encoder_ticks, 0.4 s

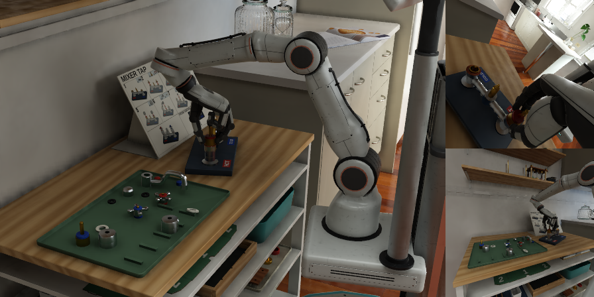R joints 8 22 84 -71 134 95, 516 -159 110, -1 0 -100, -90 -44 0, 28, tips 21 39 177, 34 90 179, 9 87 178, -15 61 79, -31 60 72. Torso joints 296. Base. Camera 106 1601 857, 19 -90 -40, -98 -21 1
2142,2293,2999,1246,3578,3134,28,21,39,177,34,90,179,9,87,178,-15,61,79,-31,60,72,296,0,0,2048

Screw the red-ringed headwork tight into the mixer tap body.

2125,2263,3041,1250,3504,3103,40,21,34,177,34,96,178,9,96,178,-15,59,84,-31,57,76,296,0,0,2048
